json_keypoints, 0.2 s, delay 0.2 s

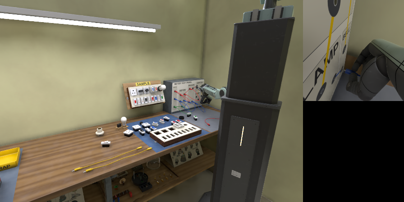R 608 534 49, 13 37 -92, 94 -34 0, 0, tips 22 41 129, 25 66 131, 8 53 79, -14 51 70. Base. Camera -1081 -137 551, 74 62 -26, 64 -77 0
{"arm": {"points": [592.1, 489.2, 159.3, 598.6, 537.5, 49.2, 617.4, 530.7, 49.2], "thumb": [22.5, 41.3, 128.6], "index": [24.7, 65.8, 130.8], "middle": [7.9, 53.0, 78.7], "ring": [-13.5, 50.7, 69.6]}, "base": [0.0, 0.0, 0.000]}

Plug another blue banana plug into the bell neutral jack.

{"arm": {"points": [590.9, 487.1, 156.6, 599.3, 541.9, 49.7, 618.2, 535.4, 49.7], "thumb": [24.5, 54.5, 122.6], "index": [26.7, 53.8, 123.8], "middle": [7.9, 54.0, 77.1], "ring": [-13.6, 51.7, 67.9]}, "base": [0.1, 0.0, 0.000]}
